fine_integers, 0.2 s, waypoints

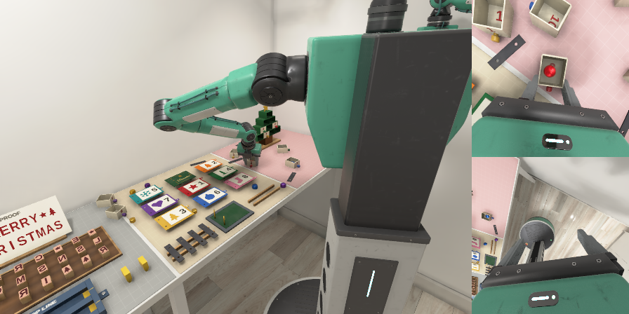R 492 -303 1244, 0 0 -100, 0 -100 0, 110. L 482 380 792, 37 -2 -93, -8 -100 -1, 47. Base. Camera -631 201 1366, 88 20 -43, 20 -98 -6
49217,-30290,124444,-31414,0,42,11000,48192,38046,79162,30765,-1333,5959,4677,0,0,0

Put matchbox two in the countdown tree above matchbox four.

49197,-30333,124443,-31413,1,32,11000,48355,37840,81954,30723,-1390,5963,4394,-16,3,-4
